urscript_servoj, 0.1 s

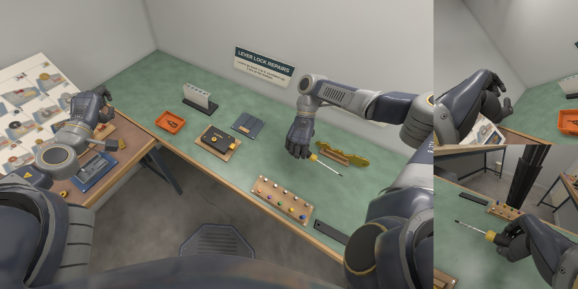R joints 35 87 -116 56 119 -106 -124, 426 -305 91, -19 -32 -93, -87 50 0, 24, tips 18 26 124, 21 66 126, 3 65 125, -13 62 121, -27 61 109. L joints 107 79 -115 123 -46 -26 117, 478 363 251, 76 4 -64, -64 -3 -77, 6, tips 18 -32 107, 18 -62 108, 7 -43 74, -10 -40 66, -21 -39 60. Torso joints 670. Base. Head 3 58. Camera 102 4 637, 53 3 -85, 5 -100 0
servoj([0.6036, 1.5129, -2.0271, 0.9802, 2.0714, -1.8422, -2.1653]) # right
rq_move(190) # right
set_thumb([0.018, 0.026, 0.124]) # right
set_index([0.021, 0.066, 0.126]) # right
set_middle([0.003, 0.065, 0.125]) # right
set_ring([-0.013, 0.062, 0.121]) # right
set_little([-0.027, 0.061, 0.109]) # right
servoj([1.8624, 1.3851, -1.9987, 2.1387, -0.8051, -0.4547, 2.0433]) # left
rq_move(239) # left
set_thumb([0.018, -0.032, 0.107]) # left
set_index([0.018, -0.062, 0.108]) # left
set_middle([0.007, -0.043, 0.074]) # left
set_ring([-0.010, -0.040, 0.066]) # left
set_little([-0.021, -0.039, 0.060]) # left
set_torso([0.670])
set_base([0.000, 0.000, 0.0000])
set_head([0.0545, 1.0121])

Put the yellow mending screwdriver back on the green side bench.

servoj([0.5826, 1.4401, -2.0514, 0.9266, 2.0329, -1.7916, -2.1943]) # right
rq_move(229) # right
set_thumb([0.019, 0.060, 0.111]) # right
set_index([0.020, 0.044, 0.118]) # right
set_middle([0.004, 0.057, 0.122]) # right
set_ring([-0.012, 0.060, 0.120]) # right
set_little([-0.026, 0.061, 0.109]) # right
servoj([1.8645, 1.3864, -1.9975, 2.1402, -0.8041, -0.4536, 2.0440]) # left
set_middle([0.007, -0.044, 0.074]) # left
